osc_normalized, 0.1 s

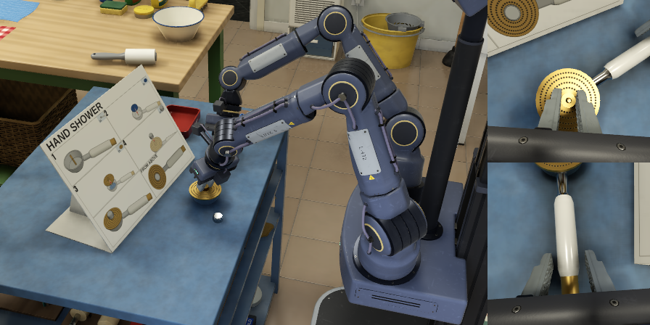R 537 -68 19, -1 53 -85, 100 1 0, 40. L 536 88 48, 36 -28 -89, -60 -80 0, 17. Base. Camera 131 1280 1030, 20 -78 -59, -97 -25 1

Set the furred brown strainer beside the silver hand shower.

[0.000, 0.000, 0.000, 0.000, 0.000, 0.000, 0.28, 0.000, -0.001, 0.031, 0.000, 0.000, 0.000, 1.00, 0.000, 0.000, 0.000]
